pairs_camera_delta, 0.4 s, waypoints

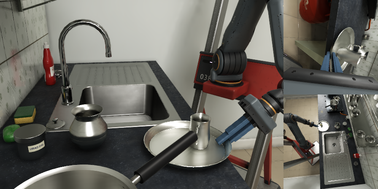R 259 154 830, -75 65 15, -66 -67 -35, 11. Camera 451, 0 -93 -36

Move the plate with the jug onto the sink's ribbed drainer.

position x=+0 y=-5 z=-2 rotation rx=+0.0 ry=-0.1 rz=+0.2 grip=-11
